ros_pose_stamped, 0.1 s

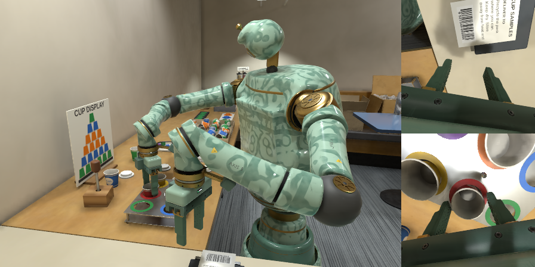R 515 -42 66, 0 1 -100, -25 97 1, 64. L 472 337 132, 1 0 -100, 75 66 0, 57. Base. Camera 610 872 518, -28 -92 -28, -96 29 -1
right_pose: {position: {x: 0.5148, y: -0.0420, z: 0.0657}, orientation: {x: 0.124, y: -0.992, z: -0.004, w: 0.001}}
right_gripper: {position: 0.0642}
left_pose: {position: {x: 0.4722, y: 0.3366, z: 0.1324}, orientation: {x: 0.413, y: 0.911, z: 0.001, w: 0.003}}
left_gripper: {position: 0.0570}
base: {forward: 0.0000, left: 0.0000, turn_left: 0.000}

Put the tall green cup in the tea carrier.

right_pose: {position: {x: 0.5144, y: -0.0422, z: 0.0751}, orientation: {x: 0.124, y: -0.992, z: -0.004, w: 0.000}}
left_pose: {position: {x: 0.4721, y: 0.3365, z: 0.1324}, orientation: {x: 0.414, y: 0.910, z: 0.001, w: 0.003}}
